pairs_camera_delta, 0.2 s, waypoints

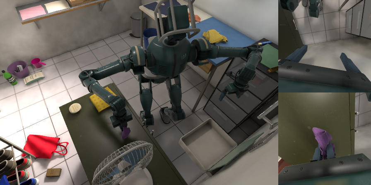R -88 206 946, 8 70 71, 89 -37 27, 13. L 562 31 1020, 0 61 79, 98 -15 11, 110. Base. Camera 1754, -1 -60 -80

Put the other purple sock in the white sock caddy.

R: position x=+17 y=-30 z=-46 rotation rx=+0.3 ry=+0.9 rz=+0.6 grip=-5 | L: position x=+0 y=+0 z=+0 | base forward=+0 left=+0 turn_left=+0.0
